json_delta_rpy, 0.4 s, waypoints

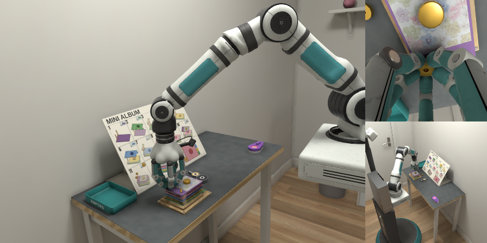R 531 358 874, 0 0 -100, -21 98 0, 16, tips 0 -16 146, 15 -6 146, 10 12 146, -10 13 146, -15 -4 146. Base. Camera -28 1002 1339, 58 -76 -29, -81 -58 -7

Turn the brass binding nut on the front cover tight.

{"arm": {"position": {"x": -0.1, "y": 0.3, "z": 0.0}, "rotation": {"roll": -0.2, "pitch": 0.0, "yaw": -48.2}, "grip": 0.01, "thumb": {"thumb_x": 0.0, "thumb_y": 9.0, "thumb_z": -4.8}, "index": {"index_x": -12.0, "index_y": 6.0, "index_z": -7.0}, "middle": {"middle_x": -8.5, "middle_y": -11.4, "middle_z": -7.8}, "ring": {"ring_x": 8.9, "ring_y": -11.1, "ring_z": -8.0}, "little": {"little_x": 13.2, "little_y": 2.8, "little_z": -7.1}}}
